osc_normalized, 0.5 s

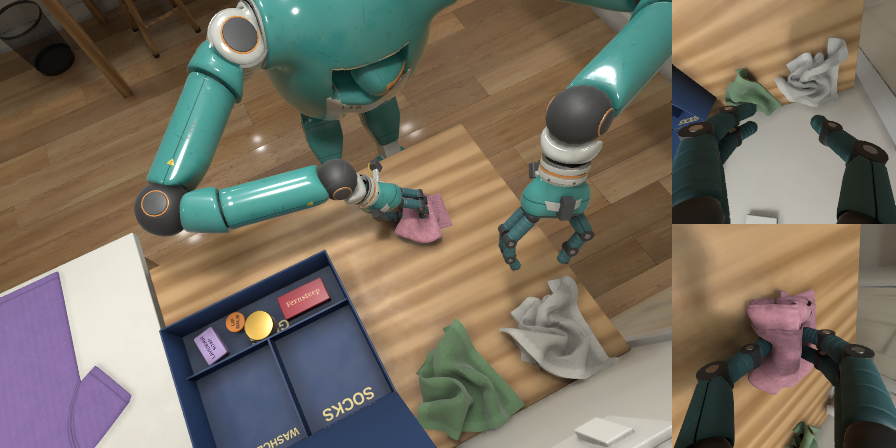R 409 -15 30, 16 59 -79, 22 76 61, 30, tips 0 -22 145, 12 25 147, -12 24 147. L 619 99 202, 48 -17 -86, 34 94 0, 60, tips 0 39 146, 12 -38 147, -12 -38 147. Base. Camera 719 -216 852, -39 5 -92, 34 94 -9

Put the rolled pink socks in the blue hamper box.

[0.009, 0.026, 0.007, 0.167, -0.036, 0.001, 0.92, 0.000, 0.037, -0.003, 0.000, -0.042, -0.002, 0.000, -0.047, -0.002, 0.000, 0.000, 0.000, 0.000, 0.000, 0.000, 0.04, 0.000, 0.000, 0.000, 0.000, 0.000, 0.000, 0.000, 0.000, 0.000, 0.000, 0.000, 0.000]
